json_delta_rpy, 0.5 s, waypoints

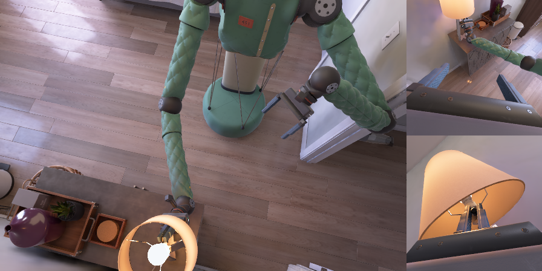R 1078 -163 274, 63 -16 76, 21 -91 -36, 14. L 614 137 407, 56 -51 -65, -75 -64 -15, 110. Camera 1004 -32 1249, -32 -8 -94, -23 97 0

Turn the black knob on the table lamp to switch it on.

{"right": {"position": {"x": 0.8, "y": 3.1, "z": -2.0}, "rotation": {"roll": 2.2, "pitch": 0.6, "yaw": 0.3}, "grip": 0.26}, "left": {"position": {"x": 0.0, "y": 0.9, "z": -0.1}, "rotation": {"roll": 0.1, "pitch": 0.0, "yaw": 0.0}}}
